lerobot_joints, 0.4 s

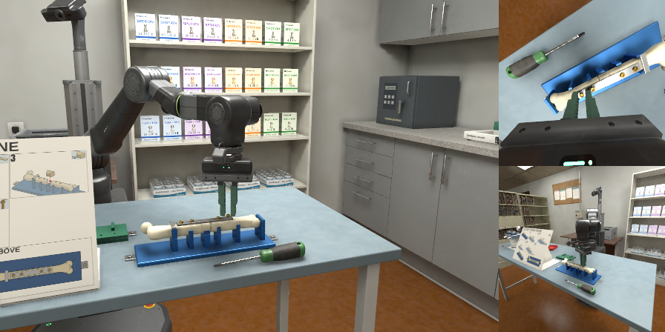R joints -31 62 28 0 89 -125, 710 313 936, 0 0 -100, -41 -91 0, 13. Torso joints 392. Base. Camera 1522 51 1227, -91 35 -21, 36 93 1
{"j1.pos": -30.8, "j2.pos": 62.3, "j3.pos": 28.5, "j4.pos": 0.2, "j5.pos": 89.2, "j6.pos": -124.8, "grip.pos": 11, "t1.pos": 391.6, "forward.pos": 0.0, "left.pos": 0.0, "turn_left.pos": 0.0}

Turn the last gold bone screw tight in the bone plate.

{"j1.pos": -30.8, "j2.pos": 62.1, "j3.pos": 29.0, "j4.pos": 0.3, "j5.pos": 88.7, "j6.pos": -166.5, "grip.pos": 11, "t1.pos": 391.5, "forward.pos": 0.0, "left.pos": 0.1, "turn_left.pos": 0.0}
